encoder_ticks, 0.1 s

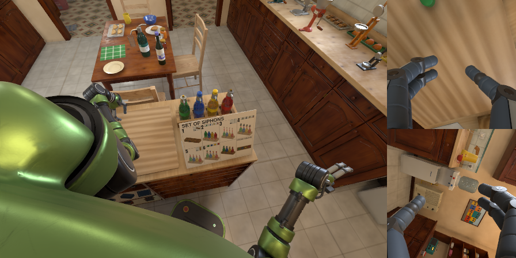R joints 9 -7 121 -34 -92 20, 513 -437 249, 64 -73 -24, 42 7 91, 80, tips 0 -49 145, 12 47 146, -12 48 146. L joints 60 27 78 29 -86 125, 402 691 138, -9 -1 -100, 100 3 -9, 42, tips 0 30 146, 12 -29 147, -12 -29 146. Torso joints 743. Base. Camera 95 33 885, 47 24 -85, 45 -89 0
2148,1972,3427,1657,1002,2274,80,0,-49,145,12,47,146,-12,48,146,2732,2350,2939,2382,1071,3467,42,0,30,146,12,-29,147,-12,-29,146,743,0,0,2048

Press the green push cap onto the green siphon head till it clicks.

2148,1972,3427,1657,1002,2274,80,0,-50,145,12,48,146,-12,49,146,2799,2400,2803,2391,1133,3391,41,0,30,145,12,-29,147,-12,-29,146,743,0,0,2048
